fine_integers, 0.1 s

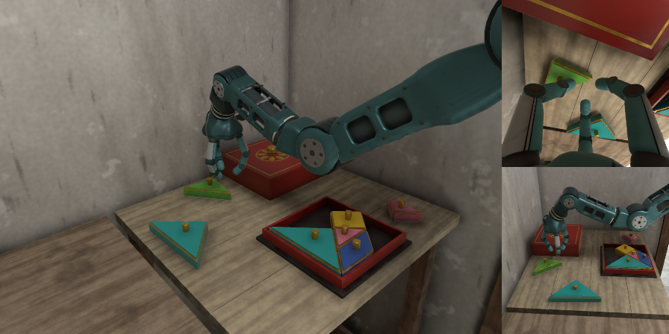R 607 266 87, -1 0 -100, -98 -21 1, 38, tips 0 -27 152, 24 14 152, -23 14 152. Base. Camera -234 417 489, 88 -23 -42, -27 -96 -3
60692,26598,8720,24364,-19722,-91,3759,0,-2699,15218,2359,1362,15244,-2343,1353,15209,0,0,0

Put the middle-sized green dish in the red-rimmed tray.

63380,29129,8124,25131,-18931,-21,3797,0,-2706,15216,2401,1367,15179,-2347,1320,15200,-2,0,-2
